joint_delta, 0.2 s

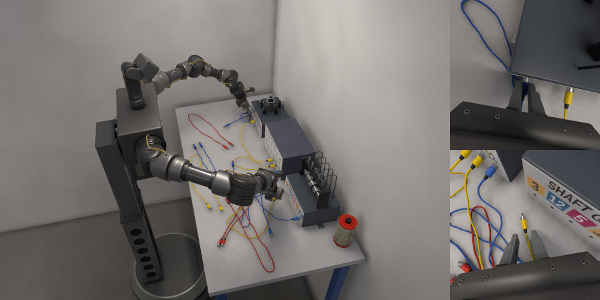R joints 89 41 -122 93 -31 -2 -90, 596 -253 62, 29 35 -89, 77 -64 0, 26. L joints 86 41 -119 59 -40 4 -66, 687 466 52, 37 -1 -93, -3 -100 0, 13. Torso joints 941. Base. Camera 147 -1315 1413, 15 73 -67, 97 -24 -4

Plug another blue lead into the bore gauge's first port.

R500499500500500500500500 L499501500503501502498487
